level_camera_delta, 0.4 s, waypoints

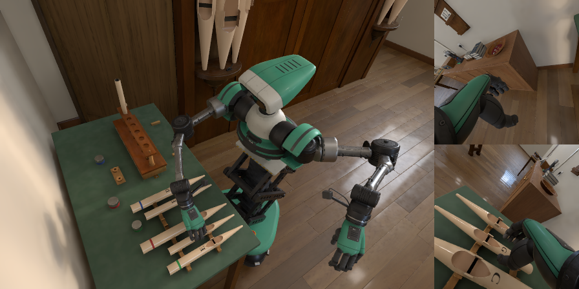R -22 1008 504, -1 100 1, 57 1 -82, 38, tips 15 20 125, 21 73 126, 4 73 126, -12 73 122, -27 75 109. L 431 811 338, -1 100 1, 33 0 94, 62, tips 15 -9 125, 21 -85 126, 4 -86 125, -12 -86 122, -26 -84 111. Base. Camera 1093, 4 70 71, 100 -6 0

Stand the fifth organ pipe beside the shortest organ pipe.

R502545494499499499501t500500500l500500500 Lt500500500i500501500m500500500r500500500l499496498 B500500500
